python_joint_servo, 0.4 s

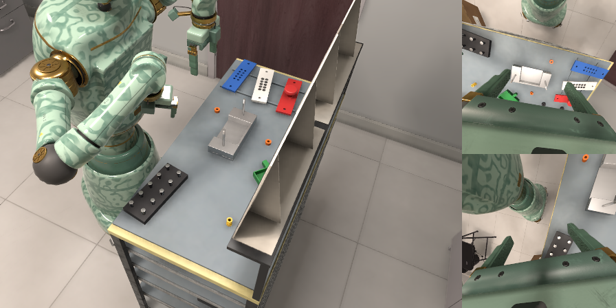R joints 102 53 -60 119 -101 133 -86, 358 -189 229, -27 27 -92, 89 43 -13, 110. L joints 142 17 -99 98 164 -109 113, 411 27 273, 0 0 -100, 0 100 0, 110. Torso joints 251. Base. Camera 845 -808 984, -23 59 -77, 91 41 4
right.servo_j([1.789, 0.925, -1.046, 2.077, -1.771, 2.321, -1.494])
right.gripper.move(0.110)
left.servo_j([2.486, 0.291, -1.721, 1.703, 2.865, -1.898, 1.964])
left.gripper.move(0.110)
torso.move(0.251)
base.move(0.000, 0.000, 0.000)

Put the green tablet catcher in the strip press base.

right.servo_j([1.925, 0.970, -1.276, 2.109, -1.993, 2.296, -1.897])
left.servo_j([2.482, 0.292, -1.721, 1.704, 2.861, -1.896, 1.964])
torso.move(0.252)
